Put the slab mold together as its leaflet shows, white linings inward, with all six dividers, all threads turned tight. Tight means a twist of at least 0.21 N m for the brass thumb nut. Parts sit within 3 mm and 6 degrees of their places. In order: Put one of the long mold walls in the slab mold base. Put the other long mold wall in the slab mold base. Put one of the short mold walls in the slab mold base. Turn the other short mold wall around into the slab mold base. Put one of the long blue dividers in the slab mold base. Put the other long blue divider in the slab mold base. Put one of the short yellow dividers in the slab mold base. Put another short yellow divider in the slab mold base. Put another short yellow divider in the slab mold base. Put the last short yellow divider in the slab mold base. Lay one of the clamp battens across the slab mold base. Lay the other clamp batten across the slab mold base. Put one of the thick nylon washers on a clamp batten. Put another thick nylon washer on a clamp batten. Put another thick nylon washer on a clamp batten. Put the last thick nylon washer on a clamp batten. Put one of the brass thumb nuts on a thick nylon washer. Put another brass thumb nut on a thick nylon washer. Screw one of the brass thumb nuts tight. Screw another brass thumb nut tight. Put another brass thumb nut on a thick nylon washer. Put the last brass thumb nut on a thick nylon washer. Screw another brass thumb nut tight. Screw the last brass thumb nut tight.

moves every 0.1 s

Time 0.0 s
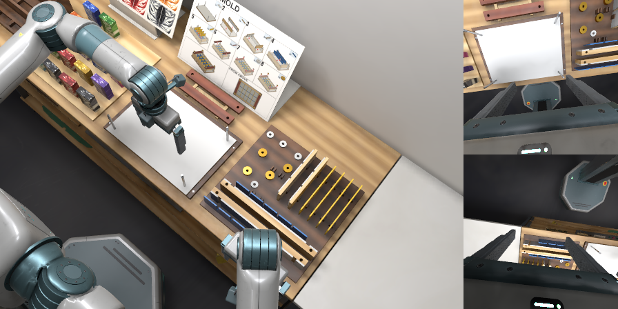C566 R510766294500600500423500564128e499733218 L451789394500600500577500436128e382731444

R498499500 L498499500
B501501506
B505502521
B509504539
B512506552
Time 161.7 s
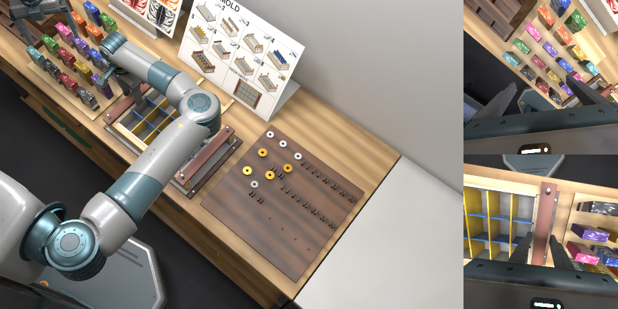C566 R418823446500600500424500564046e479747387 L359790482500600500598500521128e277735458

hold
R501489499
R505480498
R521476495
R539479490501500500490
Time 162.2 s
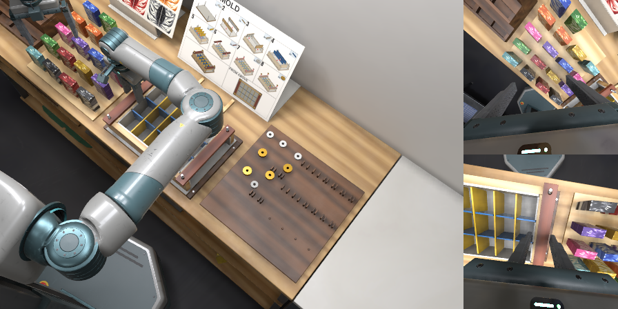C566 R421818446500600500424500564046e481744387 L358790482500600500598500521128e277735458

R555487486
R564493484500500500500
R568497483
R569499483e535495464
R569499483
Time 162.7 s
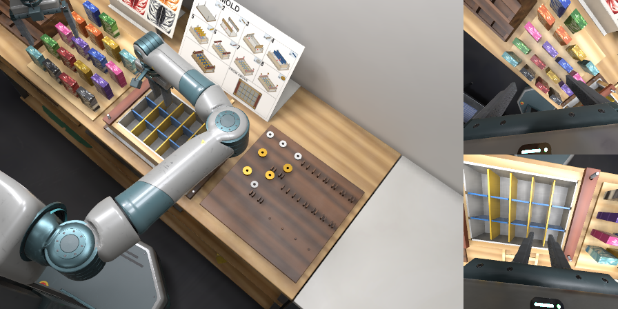C566 R446815440500600500423500564036e496742373 L359790481500600500598500521128e277735458

R569499483
R569500483
R569500483
R569500484
R569500484
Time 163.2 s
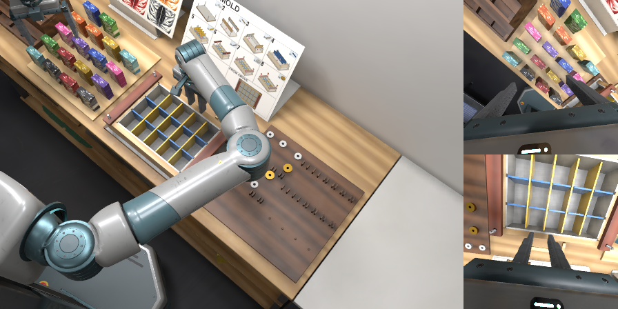C566 R474816434500600500423500564036e508741357 L359790481500600500598500521128e277734458

R569500484
R569500483
R569499483
R568499483
R568499483e509499480
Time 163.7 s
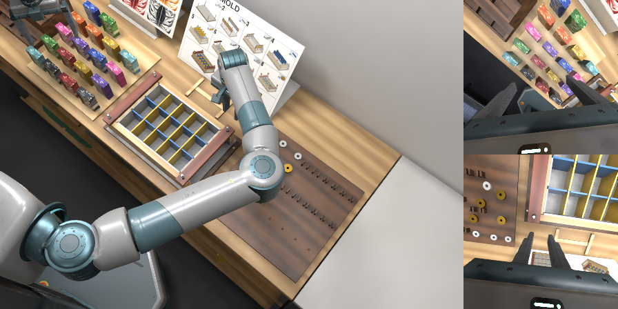C566 R502816428499600500423500564036e515741344 L359790481500600500598500521128e277734458

R568500483e508498482
R567504484e505500486
R563509484
R552519488
R539530490
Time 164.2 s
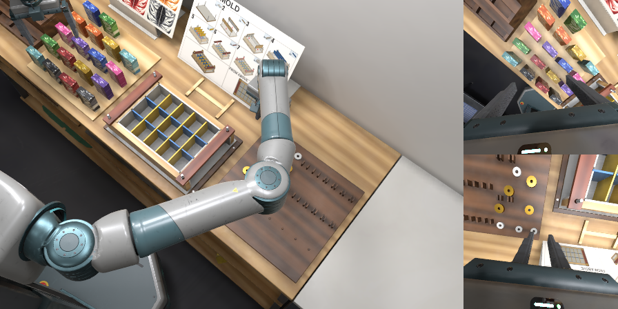C566 R527820422499600500423499564036e518742338 L359790481500600500598500521128e277734458

R524534493
R513529496
R505518498
hold
R499502499
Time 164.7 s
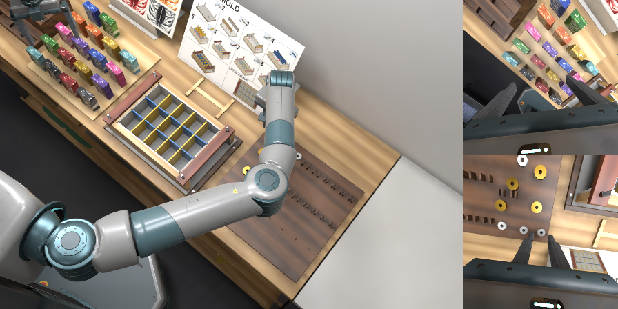C566 R532829421500600500423500564036e517747338 L359790481500600500598500521128e277734458

hold
hold
hold
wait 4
R498506500
R498514500
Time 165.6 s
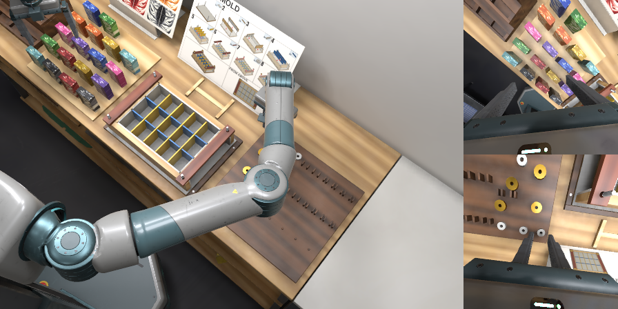C566 R531830421500600500424500564036e517747338 L359790481500600500598500521128e277734458

R498522500
R499525500
R499524499
R499519499
R499512499
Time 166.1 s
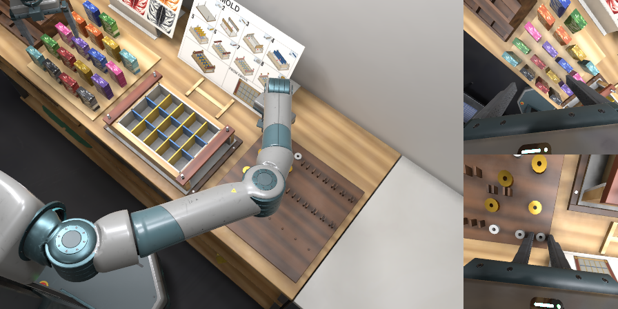C566 R531839421500600500423500564036e516752339 L359790481500600500598500521128e277734458

hold
hold
hold
hold
R499498499500500500464
hold
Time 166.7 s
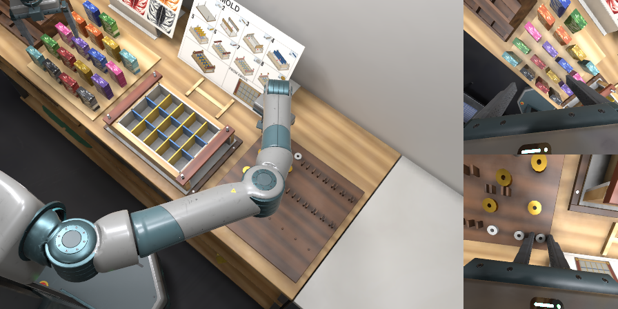C566 R531840421500600500423500564022e516752339 L359790481500600500598500521128e277734458

hold
hold
R500499499
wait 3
R499488499
R499476499
R498456499
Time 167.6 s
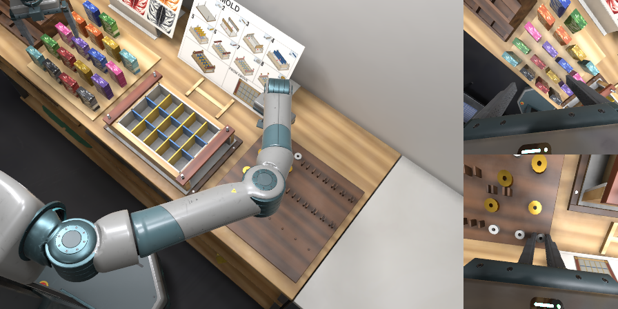C566 R531838421500600500423500564023e516751339 L359790481500600500598500521128e277734458

R495443499
R485436500
R472438500
R455451500e502476500 Le502501501
R441466501
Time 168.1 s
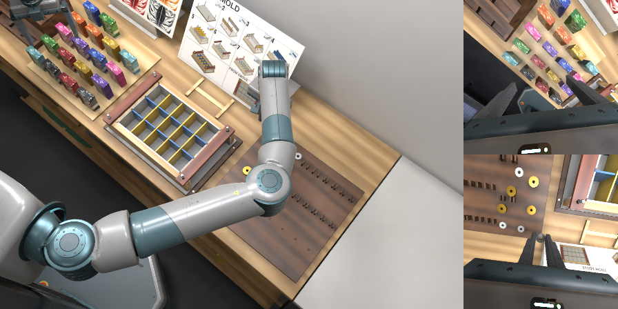C566 R524815422501600500424500564023e518741336 L359790481500600500598500521128e277734458

R432480501
R428487501
R426491501
R425492502
R425492502
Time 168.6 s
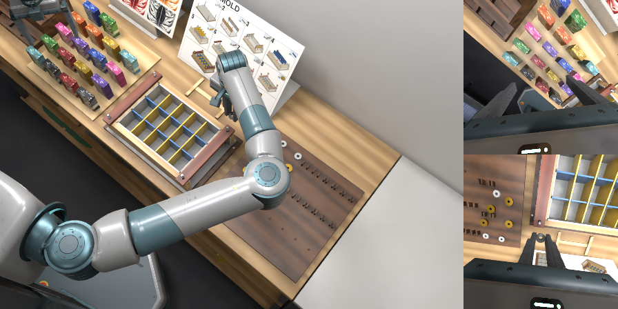C566 R496809422501600500424501564023e517737339 L359790481500600500598500521128e277734458

R425492502e489496528
R425492501
R425493501
R426493501
R426492501
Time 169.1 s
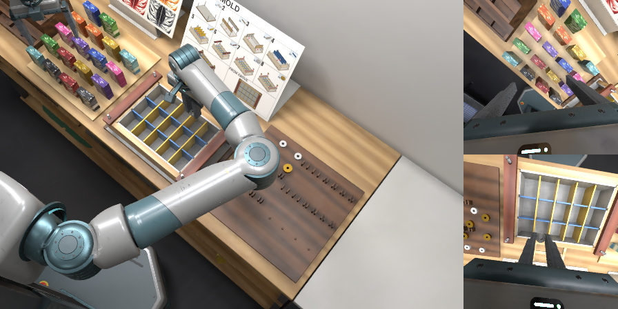C566 R466806424501600500424501564023e511736351 L359790481500600500598500521128e277733458

R426492501
R426492501e472495542
R426492501
R426492501
R426492501
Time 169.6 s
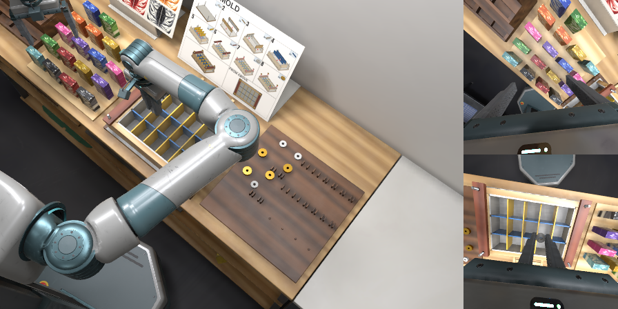C566 R437804425501600500424501564023e500734368 L359790481500600500598500521128e277733458

R427492501
R427494501
R430498501
R440509501
R453521500
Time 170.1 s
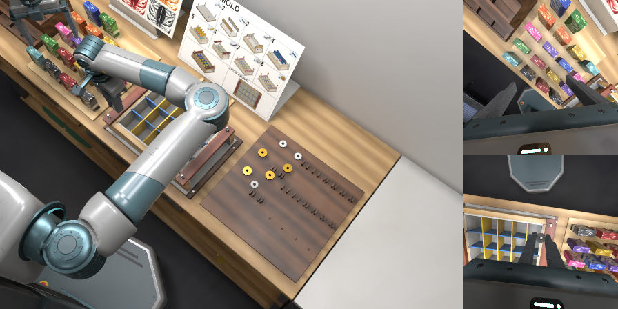C566 R411802426501600500424501564023e482733385 L358790481500600500598500521128e277733458

R471528499
R485527499
R494518499
hold
hold
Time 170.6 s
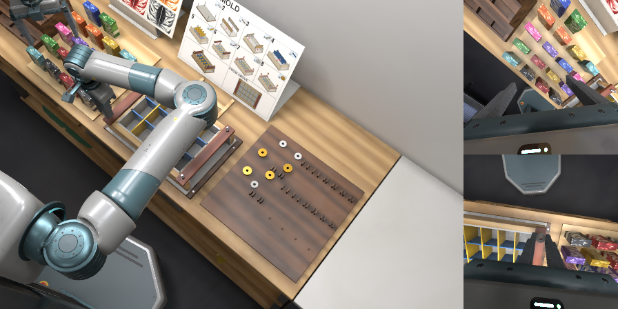C566 R400811426500600500424500564023e477739389 L359790481500600500598500521128e277733458

R500500498
hold
hold
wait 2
R502500498
hold
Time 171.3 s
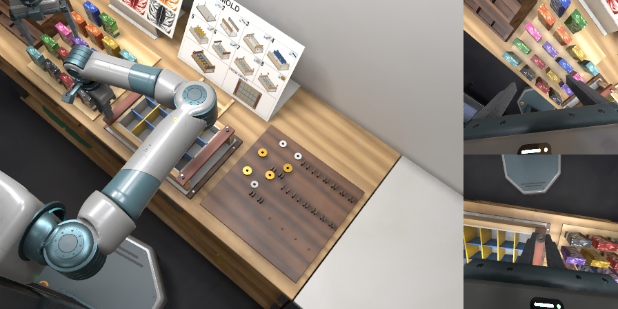C566 R400812426500600500423500564023e477740389 L358790481500600500598500521128e277733458

hold
hold
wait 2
R501502498
R501504498
R501506498
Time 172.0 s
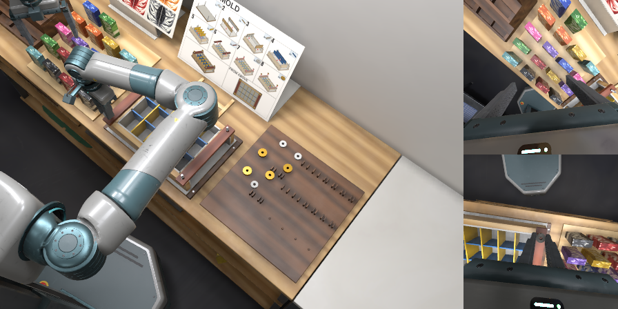C566 R401813426500600500423500564023e477740389 L358790481500600500598500521128e277733458

R501506498
R500506499
R500507499
R500507499
R500507498
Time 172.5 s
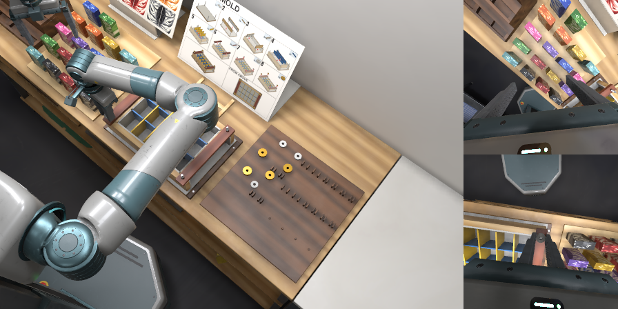C566 R401816426500600500424500564023e477742389 L358790481500600500598500521128e277733458

R501507498
R501507498e500502500
R501507499
R500507499
R500505499
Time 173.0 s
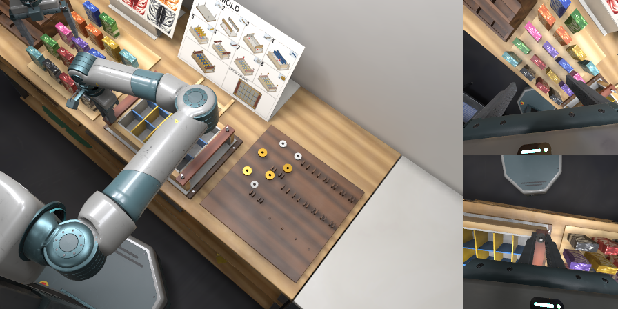C566 R401819426500600500424500564023e477743389 L358790481500600500598500521128e277734458

hold
hold
hold
R500500498500500500515
hold
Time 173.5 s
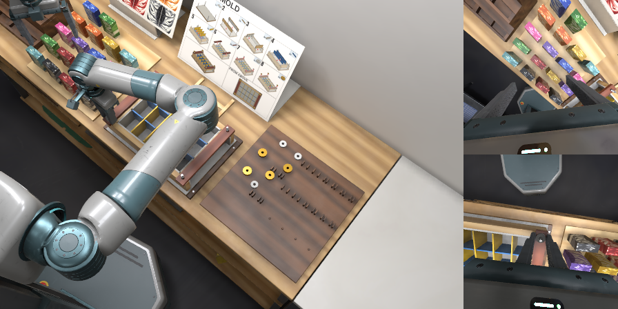C566 R401820426500600500424500564038e477744389 L358790481500600500598500521128e277734458

hold
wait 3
R501489499
R503479498
R514470493500499500500
R528468487500497500497
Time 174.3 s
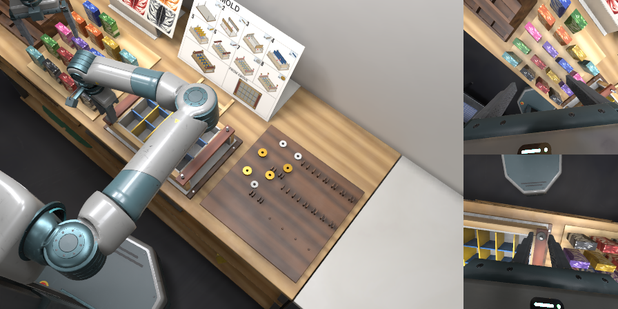C566 R401816426500600500423500564038e478741389 L358790481500600500598500521128e277734458

R545477480500496500500
R556489475500495500500
R563498472500495500500
R565503471500495500500
R565504471500494500500
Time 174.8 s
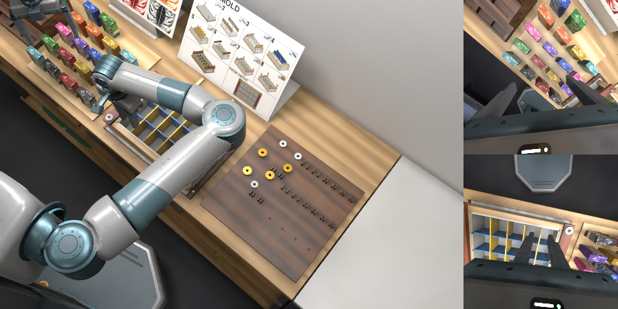C566 R423810417500600500419500559035e496738373 L359790481500600500598500521128e277734458

R565504471500494500500e543499444
R565504471500494499500
R565504471500495499500
R565505470499495499500
R565505471499495500500
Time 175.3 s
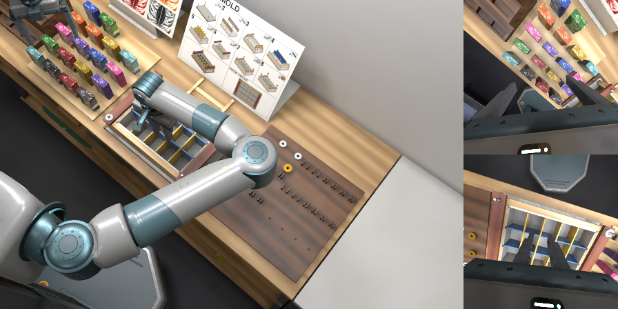C566 R449812405500600501415500553035e513738349 L359790481500600500598500521128e277734458

R565504471499494500500
R565504471500494500500
R565504471500494499500e518498440
R565504471500495499500
R565504472500495499500
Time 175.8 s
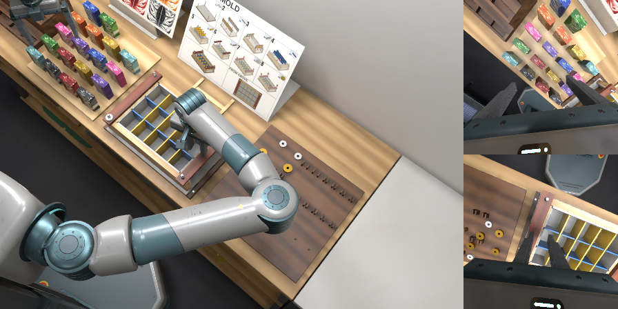C566 R475814394500600500411499545035e522738323 L359790481500600500598500521128e277734458

R565504471500495499500
R565505471500494499500
R565505471500494499500
R564506472500494499500e501501459
R561510473500495499500e500499464
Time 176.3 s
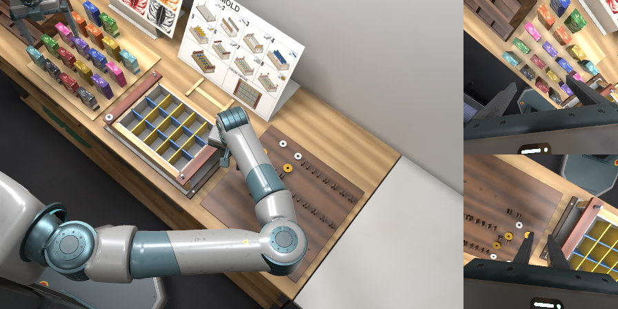C566 R499816384500600500408500539035e524739301 L359790481500600500598500521128e277734458

R551520477500496499500e499504474
R539529482500497499500e499508484
R524532489
R513528494500499499500
R505518497
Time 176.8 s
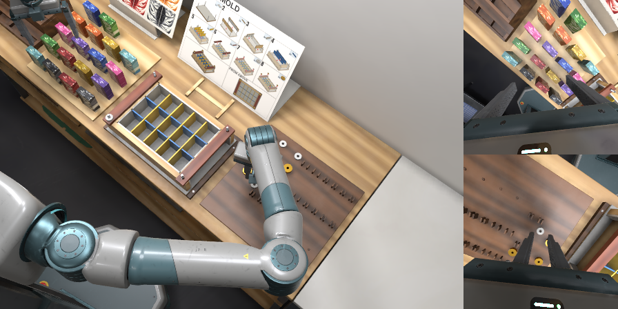C566 R517827377500600500406500534035e524741293 L359790481500600500598500521128e277734458

hold
hold
hold
R499499499500500500500
hold
R499503500
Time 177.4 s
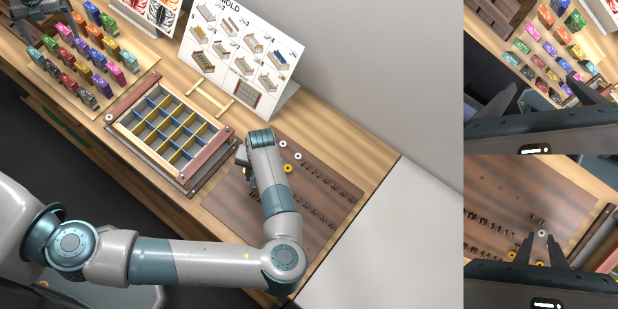C566 R518829376500600500406500534035e524742293 L359790481500600500598500521128e277734458

R498510501
R497518501
R497524500
R498525500
R499522499
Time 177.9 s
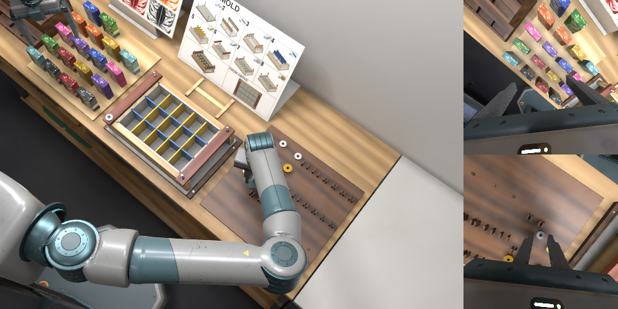C566 R517836377500600500406500534035e524745295 L359790481500600500598500521128e277734458

R499516499
hold
hold
R499500500
hold
hold
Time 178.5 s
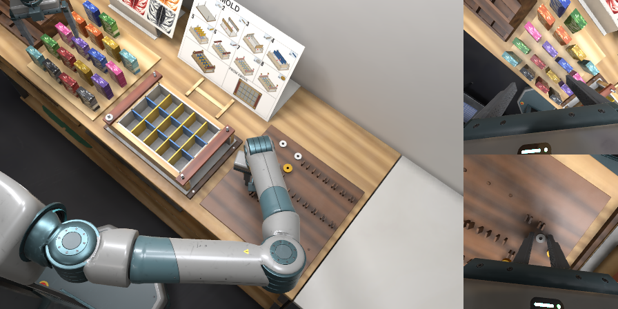C566 R517841377500600500406500534035e524746296 L359790481500600500598500521128e277734458

hold
hold
R498499500
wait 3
R499498500
hold
hold
R499499499500500500465
hold
hold
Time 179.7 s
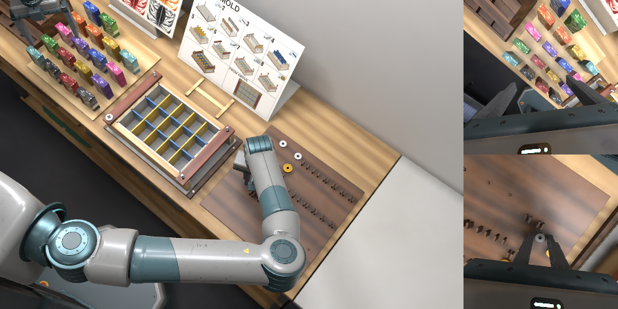C566 R517840377500600500406500534035e524746296 L359790481500600500598500521128e277734458

hold
hold
hold
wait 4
R499488500
R498476500
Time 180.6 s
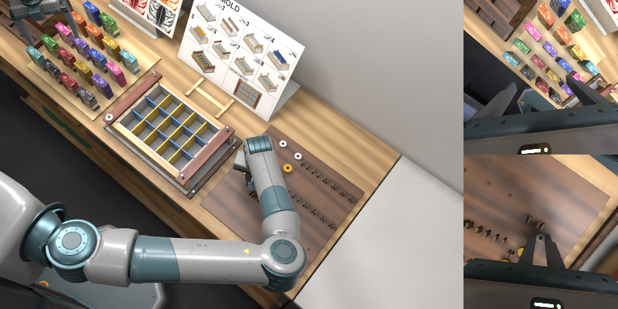C566 R517840377500600500406500534022e524746296 L359790481500600500598500521128e277734458

R496457503
R491445507e501482505
R481445519e502481518 Le503504502
R469453531
R459466543
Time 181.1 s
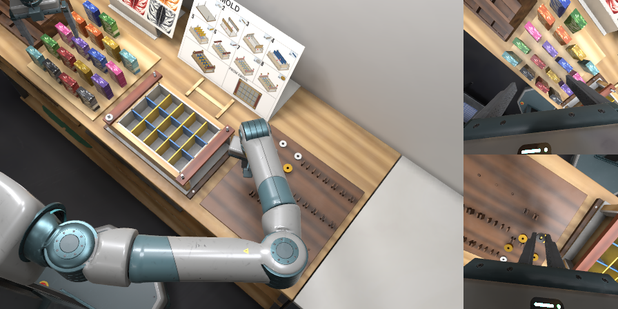C566 R512822382500600500406500534022e524740298 L359790481500600500598500521128e277734458

R453476550
R451482552
R449485552e491494566
R449485552
R450485552
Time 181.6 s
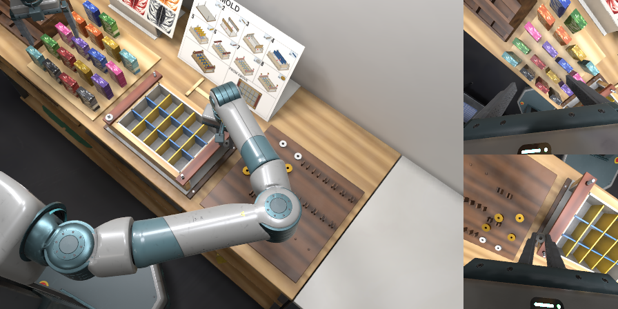C566 R493814403500600500406500534022e522737323 L359790481500600500598500521128e277735459

R450485552
R450485553
R449485553
R449485553
R449485552
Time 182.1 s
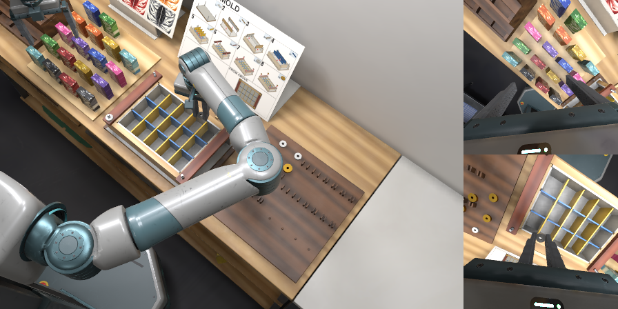C566 R473808424500600499406500534022e513736349 L359790481500600500598500521128e277735458

R450485552e462492561
R450485552e460491557
R450486552
R450486552
R451487552
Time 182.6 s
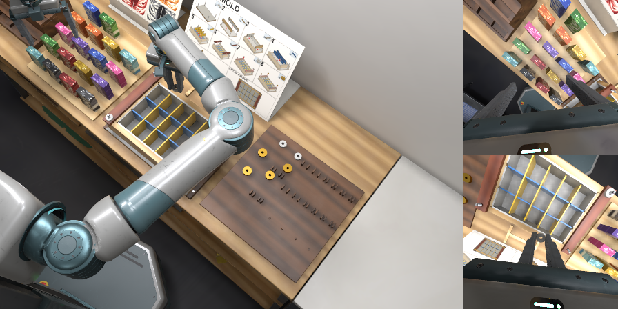C566 R453803446500600499406501534022e496732373 L359790481500600500598500521128e277734458

R452490550
R455498547
R463512538
R473524528
R485531516
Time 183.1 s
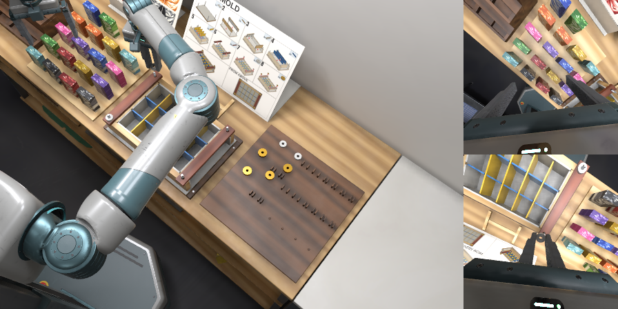C566 R436804464500600499406501534022e477733389 L358790482500600500598500521128e277734458

R493529508
R498519502
hold
hold
hold
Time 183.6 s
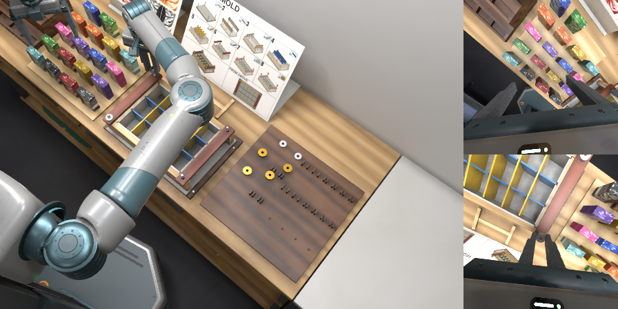C566 R434812467500600500406500534022e474738391 L359790481500600500598500521128e277734458

hold
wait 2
R501499498
R502499497
hold
hold
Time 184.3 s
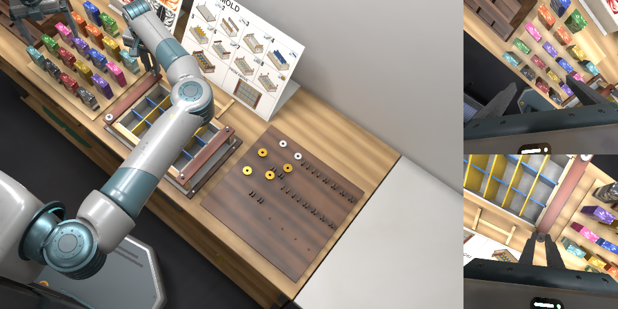C566 R434812466500600500406500534022e475738391 L358790481500600500598500521128e277734458

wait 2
R501500498
R501502498
R501504498
R501506498
R501507499
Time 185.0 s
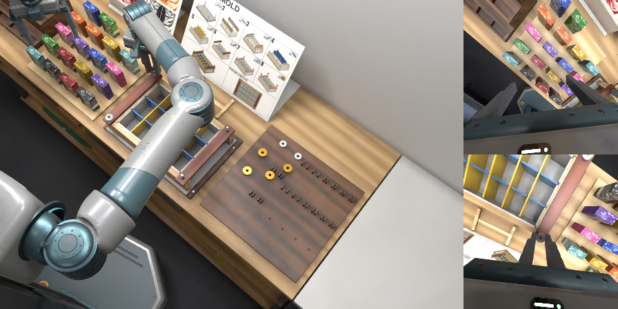C566 R435813466500600500406500534022e475739391 L358790481500600500598500521128e277734458

R500507499
R500507499
R500507498
R500507498
R500507498
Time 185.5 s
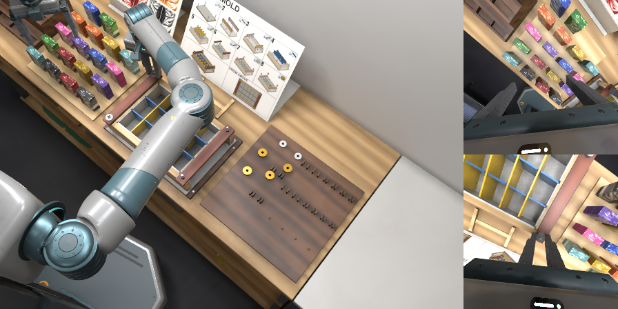C566 R435817466500600500406500534022e475741391 L358790481500600500598500521128e277734458

R501506499
R501506499
R500506499
R500505498
hold
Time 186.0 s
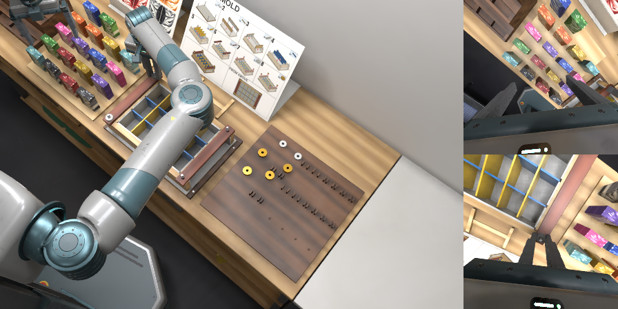C566 R435819466500600500406500534022e474742391 L358790481500600500598500521128e277734458

hold
hold
R500500498500500500515
hold
hold
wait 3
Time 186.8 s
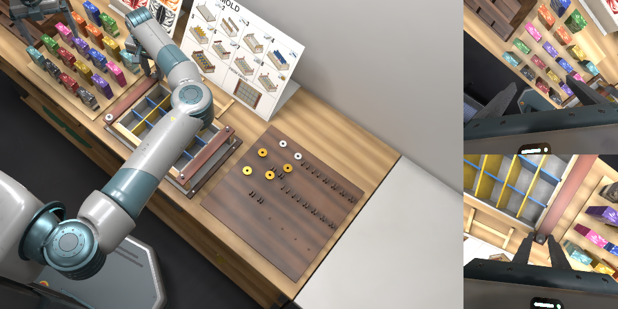C566 R435820466500600500406500534037e474743391 L358790481500600500598500521128e277734458

R501487499
R503477497
R517470491500502500500
R533472482500503500500
R551483474500505500500
